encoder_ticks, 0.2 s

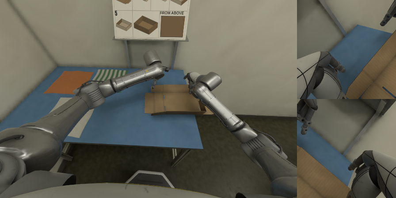R joints 30 35 -32 103 19 -61 36, 727 -216 882, 27 6 -96, 94 21 27, 73, tips 9 -10 133, 16 111 135, 7 47 80, -11 44 71. L joints 60 22 -55 86 38 -83 55, 721 2 896, -14 3 -99, -97 18 14, 68, tips 9 7 134, 16 -107 136, 6 -47 80, -11 -43 72. Torso joints 720. Base. Head 5 50. Camera 133 5 1414, 64 6 -77, 9 -100 0
2391,2450,1685,3224,2261,1351,2453,73,9,-10,133,16,111,135,7,47,80,-11,44,71,2728,2295,1421,3026,2478,1109,2669,68,9,7,134,16,-107,136,6,-47,80,-11,-43,72,720,0,0,2048,2104,2616

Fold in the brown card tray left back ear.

2384,2447,1683,3218,2254,1361,2452,72,8,-10,133,16,112,134,7,47,80,-11,44,71,2724,2294,1419,3021,2474,1115,2668,55,11,-4,134,16,-100,135,7,-47,81,-11,-43,71,720,0,0,2048,2104,2616
